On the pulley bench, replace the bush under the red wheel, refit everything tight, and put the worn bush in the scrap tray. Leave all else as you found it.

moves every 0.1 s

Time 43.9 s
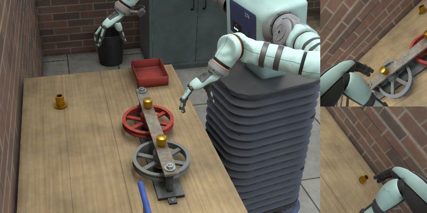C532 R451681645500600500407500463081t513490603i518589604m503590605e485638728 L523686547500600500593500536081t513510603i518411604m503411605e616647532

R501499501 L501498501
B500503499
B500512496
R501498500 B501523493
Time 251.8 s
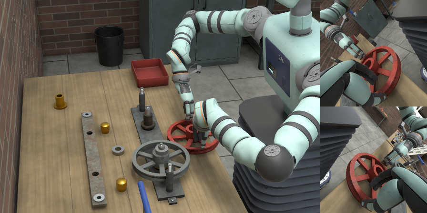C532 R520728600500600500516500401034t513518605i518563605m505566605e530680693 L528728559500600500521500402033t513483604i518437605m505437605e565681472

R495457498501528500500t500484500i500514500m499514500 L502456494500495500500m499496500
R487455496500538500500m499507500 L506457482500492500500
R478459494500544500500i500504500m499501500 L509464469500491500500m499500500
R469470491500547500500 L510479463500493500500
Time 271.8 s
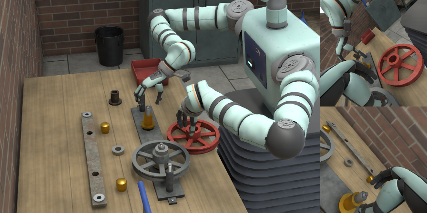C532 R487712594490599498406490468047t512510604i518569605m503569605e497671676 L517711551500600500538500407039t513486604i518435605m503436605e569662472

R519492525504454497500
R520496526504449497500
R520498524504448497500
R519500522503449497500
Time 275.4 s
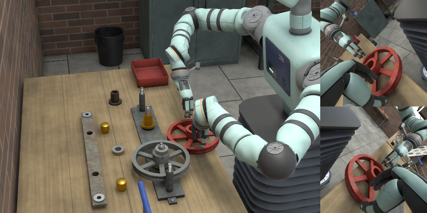C532 R519727601500600500521500402037t513515604i518564606m503564605e529677694 L528728559500600499522499402039t513486604i518435605m503435605e567679472

R502506499 L500504506
R501501499
R501499500
hold
L501499500
hold
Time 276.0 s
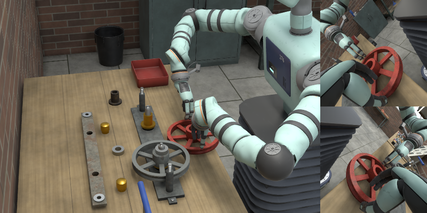C532 R519729601500600500521500402038t513514604i518564605m503564605e529678693 L528729560500600500521500402039t513486604i518435605m503435605e566680473

hold
R501498499 L501499499
hold
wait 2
R502506499t500505500i500495500m500495500 L503505500t500495501i500504501m500505500
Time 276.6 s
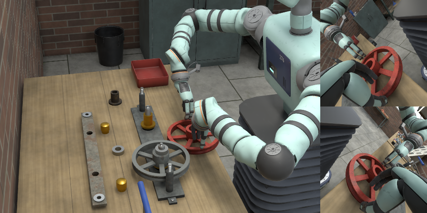C532 R519729601500600500521500402038t513514604i518564605m503564605e529678693 L528729559500600500521500402039t513486604i518435605m503435605e566680473

R503513499 L504512500
R502516499i500495500 L503515499i500505500m500505500
R502515500t500504500i500495500m500495500 L502514499t500495500i500507500m500505500
R501511500t500503500i500495500m500495500 L501511500t500495500i500507500m500505500
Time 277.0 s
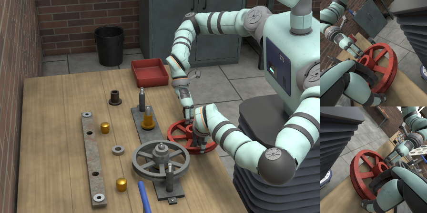C532 R520735600500600500521500402027t513519604i518559605m503559605e530683693 L529735559500600500521500402028t513482605i518440606m503441605e567684473

R501507500t500503500i500495500 L501507500t500494500i500506500m500505500
R501503500t500503500i500495500m500495500 Lt500495500i500507500m500505500
Rt500503500i500495500m500495500 Lt500495500i500507500m500505500
Rt500504500i500495500 Lt500494500i500506500m500505500
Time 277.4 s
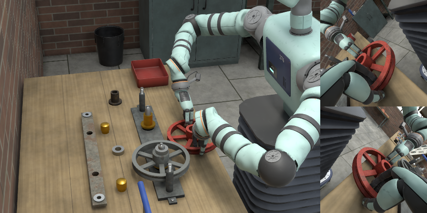C532 R520738600500600500521500402018t513522604i518553605m503553605e530684692 L529737559500600500521500402016t513476605i518448606m503447606e568685473

Rt500504500i500495500m500495500 L501499500t500494500i500502499m500506500
Rt500504500i500499500m501500500 Lt500494500i500501499m500500499
Rt500504500m500501500 Lt500494499
Rt499504500 Lt500497499i500502499m500502499
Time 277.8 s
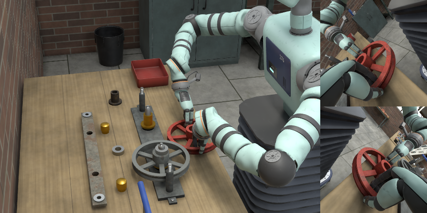C532 R520738600500600500521500402012t513527604i518551606m504552606e530684692 L529737559500600500521500402009t513470605i518448606m503448605e567686473

Rt499504500 Lt502481492i499515495m501510497
Rt500504500 Lt505465479i498527486m501517493
Rt500504500 Lt508456466i498534479m501521489
Rt501508497i499492497m500496498
Rt503527487i499479491m501489496
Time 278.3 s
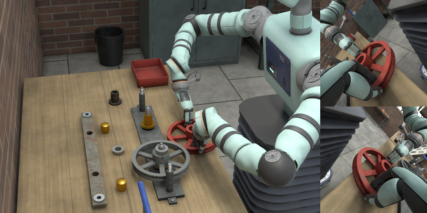C532 R520738600500600500521500402009t513531605i518551606m503552605e530684692 L529737559500600500521500402004t513467604i518450605m504450605e568686473

Rt507540472i498469483m501484492
Rt508543467i500468480m501483491
Ri502468479
Rt508542467i499468479 L501498500
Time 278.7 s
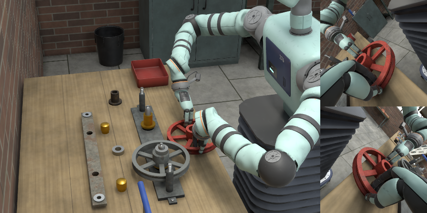C532 R520738600500600500521500402005t512532604i517549605m501550605e530684692 L529737559500600500521500402004t513467604i518450605m504450605e568686473

R501496500 L501496500
R501493500 L501493500
R501489500 L501489500
R502483500 L502483500
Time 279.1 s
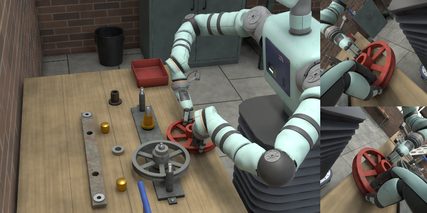C532 R519736600500600500521500402005t512532604i518549605m500550604e530683693 L528736559500600500521500402004t513467604i518450605m504450606e567685473

R500472500500498501500 L502473501500498500500
R496459501500496501500 L501460502500496500500
R489451502500495500500 L497451504500494500500
R481450504500494500500 L491449507500493500500
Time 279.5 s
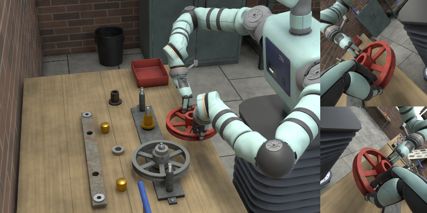C532 R517722600500600500526500403005t513532604i518549605m500550604e527674693 L528721560500600500526500403004t513467604i518450605m504450606e565675472

R468457507500492500500 L480457511500492500500
R457466510500492500500 L469467514500492500500
R450480512500492500500 L461480517500492500500
R447491513500493500500 L457490518500492500500
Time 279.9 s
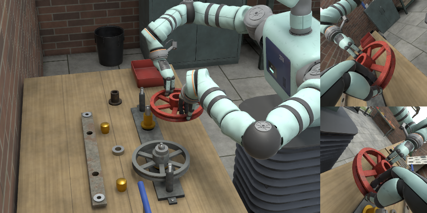C532 R499708605500600499538499407005t513532604i518549605m500550604e524668689 L515708566500600500537500407004t513467604i517451605m504450605e556667479

R448496513501493501500 L458496517500492500500
R452497512501494501500 L461497516500493501500
R465498509501496501500 L471499512500495502500
R478499506500498501500t507542467m504483491 L481500508
